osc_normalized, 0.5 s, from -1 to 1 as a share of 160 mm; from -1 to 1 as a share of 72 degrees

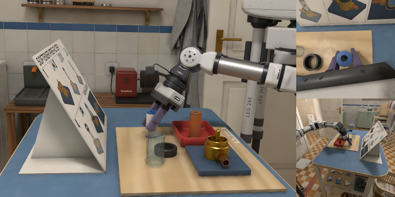R 745 -323 46, 40 -39 -83, -69 -72 1, 32. Base. Camera 1633 107 371, -87 -43 -24, -45 89 3

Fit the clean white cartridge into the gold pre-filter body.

[0.025, 0.071, 0.191, 0.002, 0.001, 0.029, 0.52, 0.000, 0.000, 0.000]
